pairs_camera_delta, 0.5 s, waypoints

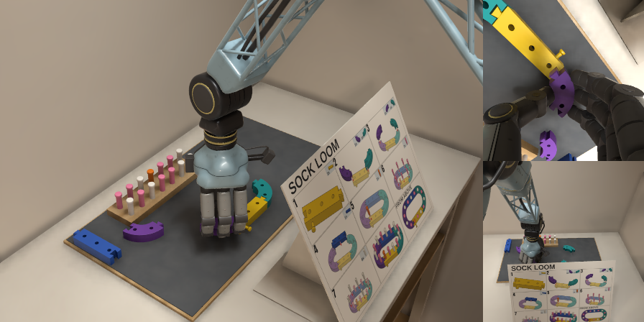R -41 116 1142, -2 85 53, 17 53 -83, 25, tips 0 -24 175, 30 18 177, 0 24 179, -30 18 177. Base. Camera 823, 2 -81 -59

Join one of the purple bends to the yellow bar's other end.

position x=+0 y=+2 z=+1 grip=-15 thumb thumb_x=+0 thumb_y=+11 thumb_z=-4 index index_x=+0 index_y=-4 index_z=-1 middle middle_x=+0 middle_y=-12 middle_z=-4 ring ring_x=+0 ring_y=-4 ring_z=-1
